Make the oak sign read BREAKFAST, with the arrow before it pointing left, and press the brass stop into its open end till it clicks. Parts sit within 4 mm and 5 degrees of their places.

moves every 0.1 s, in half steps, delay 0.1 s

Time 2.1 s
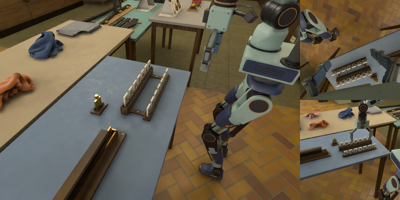C542 R555578390500600501454501411138e610469446

hold
B500501500
B500504500
B500509500
B499513500
B499517500
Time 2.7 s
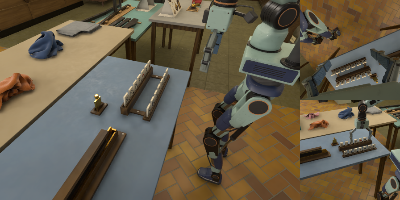C542 R554578389500600500454501411138e610469444

B499521500
B500524499
B499527499
B499530500
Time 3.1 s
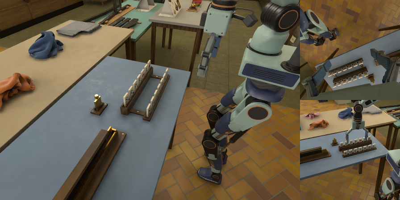C542 R550578381500600500454501411138e606469436

B499533500
B499535499
B499537499
B499538500
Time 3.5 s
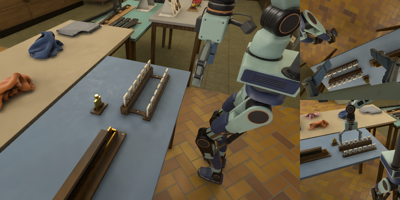C542 R545578370500600500454501411138e600469424

B499538500
B499538499
B499537499
B498536500
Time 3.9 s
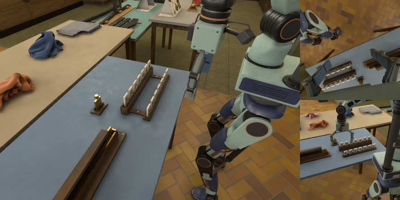C542 R536578353500600501454501411138e592469409

B498536500
B499534499
B499531499
B499529500
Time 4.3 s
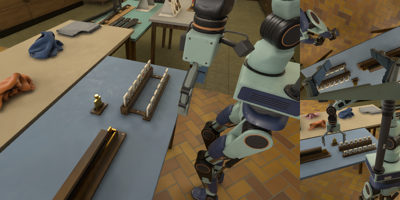C542 R530578339500600501453501412138e586469395

B499526500
B500522500
B500518500
B500515500
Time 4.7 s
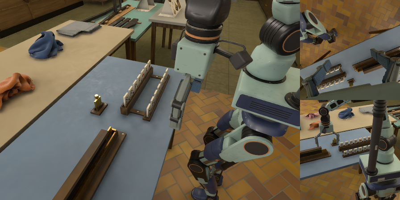C542 R524578329501600501453501412138e581469385

B499511500
B499507500
hold
hold
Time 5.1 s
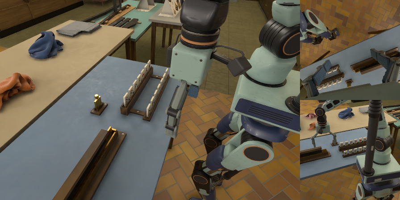C542 R522578325501600501453501412138e578469380

R498502504500498500488
R495508522500486500500
R490514546500472500478
R483522572500466500500
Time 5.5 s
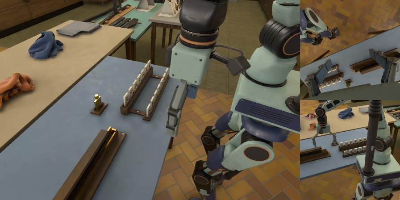C542 R522579327501600501457501410127e579469381

R478528591500464500486
R476530598500464500500
R476530598501464502481
R477530597501466502500
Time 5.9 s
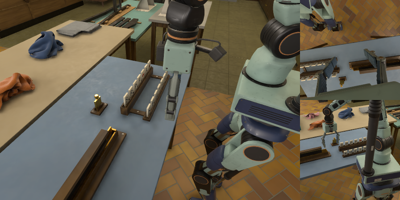C542 R518585345501600500483500401102e580468386

R478532599503466500481
R477530597503464500500
R477530597501464502482
R477530600500466500500
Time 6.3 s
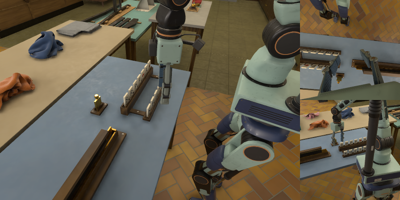C542 R513591366500600500509500400078e578468392

R477530600500466500482
R476530598503464500500
R476530595503464500481
R477530597501464502500
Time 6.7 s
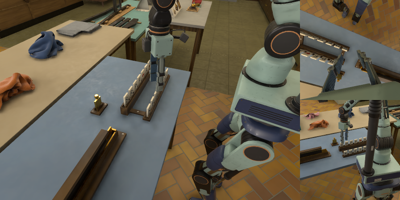C542 R508598387501600500535500406054e574471401

R477530600501464502481e480522559
R477530597501466502500
R477530597501466502491
R477530597501466502500
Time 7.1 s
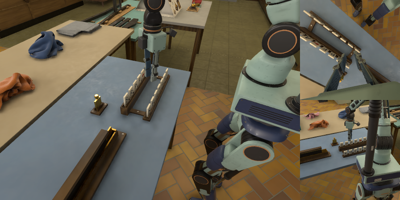C542 R503605409500600500559499419029e569476413

R476530598503464500500
R476530598503464500500
R477530597501466502500
R478530599501466502500
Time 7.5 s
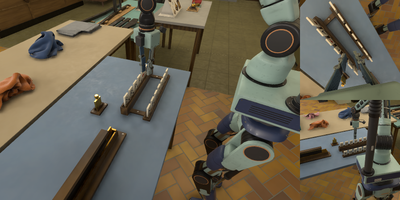C542 R498612430501600500578500438027e565484426

R478528594501464502500
R481524579501464502500
R486518560501468502500
R494508531501480502500
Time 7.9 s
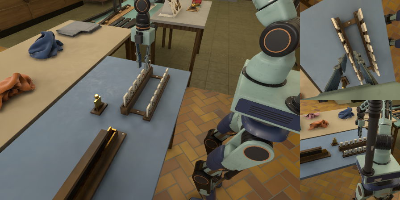C542 R494618450500600499592499461026e563494439

hold
R499500498
hold
hold
